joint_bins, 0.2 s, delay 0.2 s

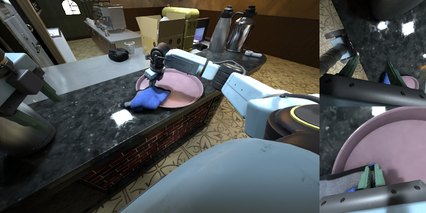R joints 66 49 -60 84 -111 82 14, 567 -324 1022, 30 9 -95, 27 -96 0, 12. L joints 131 27 -113 111 -65 71 -46, 401 78 1194, 17 -6 -98, 85 -50 18, 71. Torso joints 363. Camera 87 -46 1397, 58 -40 -71, -57 -82 0

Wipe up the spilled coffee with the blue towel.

130 138 131 136 130 132 129 10 128 128 128 128 128 128 128 165 128
